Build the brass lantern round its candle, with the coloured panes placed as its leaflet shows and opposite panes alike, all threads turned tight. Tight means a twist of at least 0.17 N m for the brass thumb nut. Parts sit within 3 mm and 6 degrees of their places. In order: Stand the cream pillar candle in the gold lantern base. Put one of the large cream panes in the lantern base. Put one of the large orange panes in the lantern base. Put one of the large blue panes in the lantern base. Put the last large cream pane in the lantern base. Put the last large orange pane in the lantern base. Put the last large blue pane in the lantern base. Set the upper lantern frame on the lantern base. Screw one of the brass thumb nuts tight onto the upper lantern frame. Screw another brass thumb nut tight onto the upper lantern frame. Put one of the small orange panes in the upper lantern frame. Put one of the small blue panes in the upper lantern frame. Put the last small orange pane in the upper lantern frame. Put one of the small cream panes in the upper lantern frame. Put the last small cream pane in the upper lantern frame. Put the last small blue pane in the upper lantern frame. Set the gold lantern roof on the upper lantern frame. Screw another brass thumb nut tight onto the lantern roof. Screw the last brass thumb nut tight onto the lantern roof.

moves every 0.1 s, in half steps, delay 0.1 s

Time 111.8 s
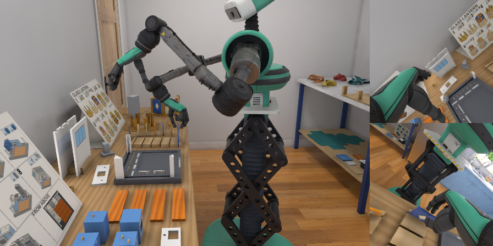C517 R496608576500600500600500495017t515530624i524563625m506562626r490540566l479539560e517546640 L458546501500600500600500493096t515512623i521394624m504394625r487393622l472396602e541551471

hold
hold
Rt500504500i500495500m500494500
hold
Rt500504500i500494500m500494499
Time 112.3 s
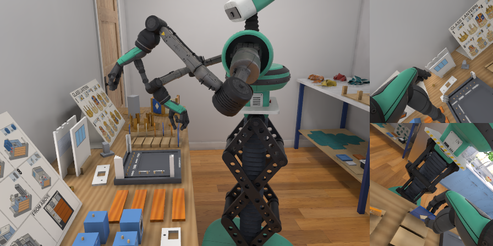C517 R496609576500600500600500495016t515531624i524562626m506561626r490540566l479539560e517547640 L458546501500600500600500493096t515512623i521394624m504394625r487393622l472396602e541551471

Rt500504500i500494500m500494499
Rt500504500i500494500m500495500
Rt500504500i499494499m500495500
Rt499500500i499498500m500500499
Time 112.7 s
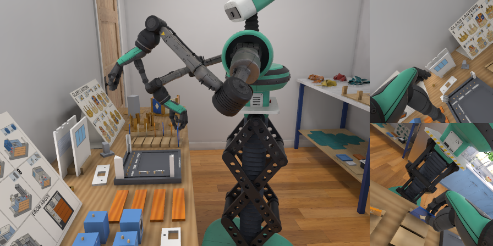C517 R496609576500600500600500495003t515536624i524554626m506554625r490540566l479539560e517547640 L458546501500600500600500493096t515512623i521394624m504394625r487393622l472396602e541551471

Rt501508497i499497498m500497497r500500499l500500499
Rt502515494i498494497m500494496r500500497l500500497
Rt502520492i498491496m499491496l501500497
R500490500t502518493r500500497
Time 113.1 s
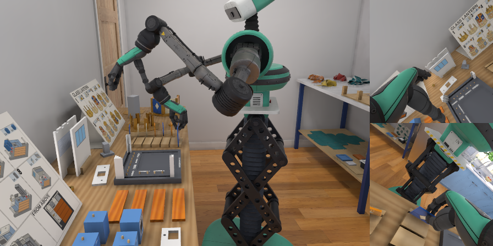C517 R496609576500600500600500495000t515538624i524552625m506553624r490540565l479539558e517547640 L458546501500600500600500493096t515512623i521394624m504394625r487393622l472396602e541551471

R500474500r500500497l501501497
R499456502e492476507
R498442503500502500500r500500497e492468511
R490428517500510500500r500500497l500500498
